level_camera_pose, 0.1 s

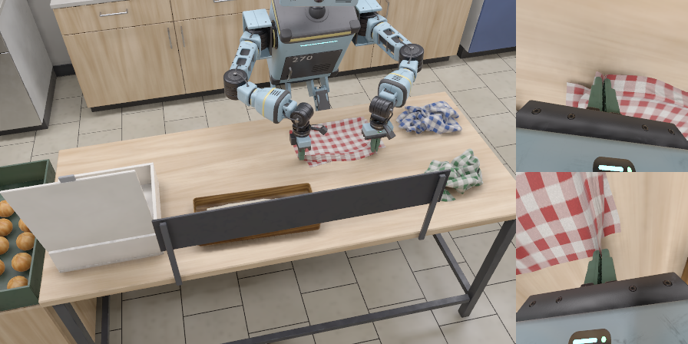R 128 1354 1412, 1 100 -3, 19 -3 -98, 3. L 425 1355 1448, 1 100 -2, -98 0 -18, 2. Base. Camera 1386, -2 71 70, 100 3 0
R532839603501600497519497402003 L606839612501600498402500482002 B500500500

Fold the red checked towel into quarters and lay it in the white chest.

R532832607503600492519491402006 L606831616502600492401501486000
